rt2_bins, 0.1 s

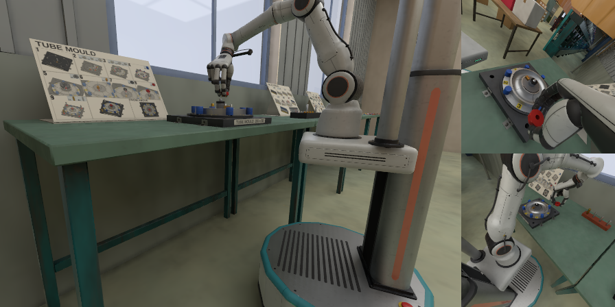R 569 -93 953, 1 -2 -100, -1 100 -2, 34, tips 21 39 176, 34 95 178, 8 93 177, -14 60 80, -31 59 72. Base. Camera 161 920 888, 33 -92 -21, -94 -34 3

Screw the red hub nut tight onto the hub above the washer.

0 121 149 130 128 128 135 220 128 128 128 128 128 128 128 128 128 128 128 128 128 128 128 128 128 128
